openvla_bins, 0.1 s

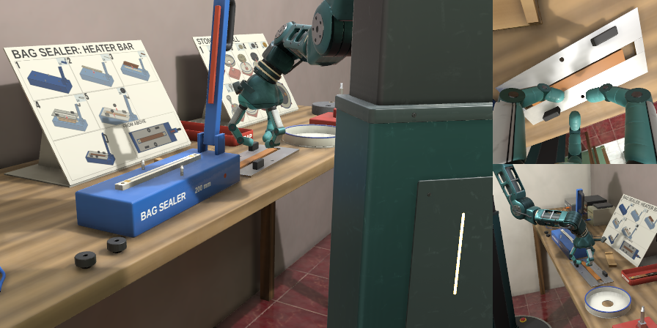R 35 -42 1259, 2 95 32, 100 -5 8, 37, tips 0 -27 136, 23 13 137, -23 13 137. Base. Camera 326, 0 -97 -26

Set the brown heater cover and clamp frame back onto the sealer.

127 127 133 129 131 128 63 128 128 128 128 128 128 128 128 128 128 128 128
